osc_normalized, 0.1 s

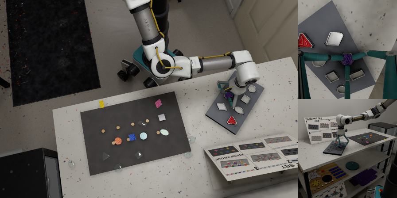R 568 -87 7, 0 0 -100, -60 80 0, 29, tips 0 -20 166, 19 11 167, -18 10 167. Base. Camera 544 -661 1242, -21 22 -95, 74 67 -1

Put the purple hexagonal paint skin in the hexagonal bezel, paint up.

[0.000, 0.000, 0.000, 0.000, 0.000, 0.000, 0.84, 0.000, -0.017, 0.009, 0.024, 0.013, 0.012, -0.024, 0.007, 0.009, 0.000, 0.000, 0.000]
